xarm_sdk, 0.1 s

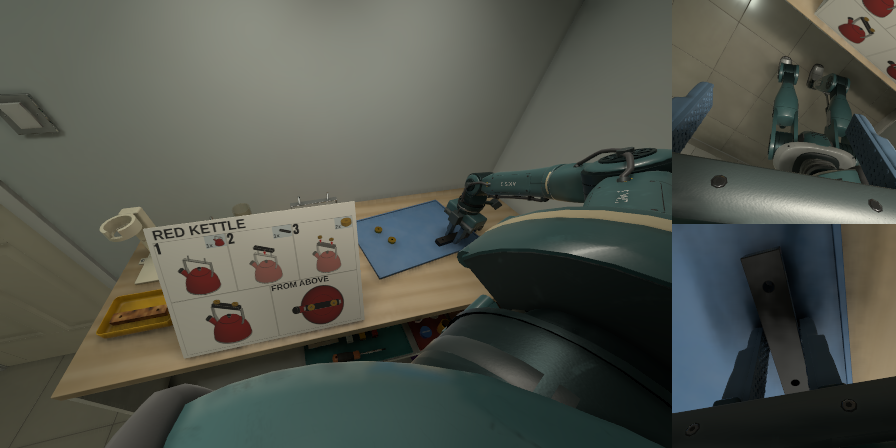R 306 -666 21, 1 0 -100, -97 24 -1, 27. L 357 215 499, 0 0 -100, 0 -100 0, 110. Base. Head -34 43. Camera 98 -47 565, 60 -41 -68, -57 -82 0
right.set_servo_cartesian([305.8, -666.1, 20.7, -179.4, 0.2, -103.6])
right.set_gripper_position(206)
left.set_servo_cartesian([356.8, 215.4, 498.9, 180.0, -0.1, 0.1])
left.set_gripper_position(850)
base.move(0.0, 0.0, 0.0)
head.move(-34.4, 43.0)

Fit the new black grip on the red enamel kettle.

right.set_servo_cartesian([305.9, -666.1, 20.8, -179.4, 0.2, -103.6])
right.set_gripper_position(117)
base.move(0.0, 0.2, 0.0)
